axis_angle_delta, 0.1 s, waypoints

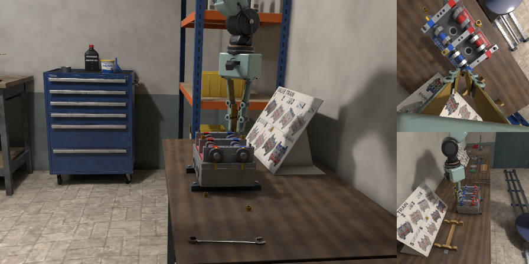R 312 -832 169, 0 0 -100, 73 69 0, 20. Base. Camera -879 -543 427, 96 -13 -23, -12 -99 3

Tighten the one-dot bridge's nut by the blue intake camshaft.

position: 0.0 0.0 0.0; rotation: 0.00 0.00 1.00 20.3; gripper: 2.0
base: 0.1 0.0 0.0
